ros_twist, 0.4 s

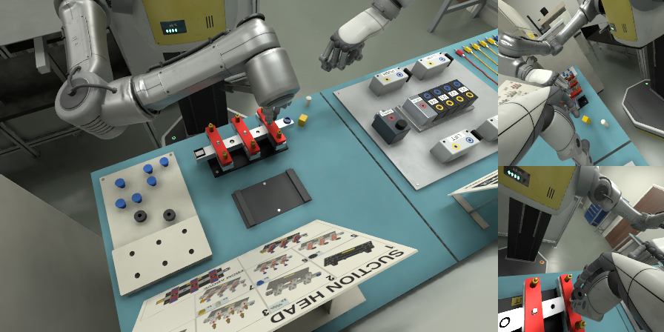R 474 150 113, 0 -1 -100, -84 54 -1, 19, tips 16 33 134, 26 68 135, 7 69 136, -11 46 60. L 393 355 151, 0 0 -100, -18 98 0, 28, tips 15 -20 122, 16 -82 123, 7 -47 80, -11 -43 71. Base. Camera 911 -21 642, -50 13 -86, 25 97 0

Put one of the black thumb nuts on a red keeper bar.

right_twist: {linear: {x: -0.001, y: 0.002, z: -0.009}, angular: {x: 0.00, y: 0.00, z: 0.00}}
right_gripper: {position: 0.004}
right_thumb: {thumb_x: 0.000, thumb_y: 0.000, thumb_z: 0.000}
right_index: {index_x: 0.000, index_y: 0.000, index_z: 0.000}
right_middle: {middle_x: 0.000, middle_y: 0.000, middle_z: 0.000}
right_ring: {ring_x: 0.000, ring_y: 0.000, ring_z: 0.000}
left_twist: {linear: {x: 0.000, y: -0.001, z: 0.000}, angular: {x: 0.00, y: 0.00, z: 0.00}}
left_gripper: {position: 0.028}
left_thumb: {thumb_x: 0.000, thumb_y: 0.000, thumb_z: 0.000}
left_index: {index_x: 0.000, index_y: 0.000, index_z: 0.000}
left_middle: {middle_x: 0.000, middle_y: 0.000, middle_z: 0.000}
left_ring: {ring_x: 0.000, ring_y: 0.000, ring_z: 0.000}
cmd_vel: {linear: {x: 0.000, y: 0.000}, angular: {z: 0.000}}
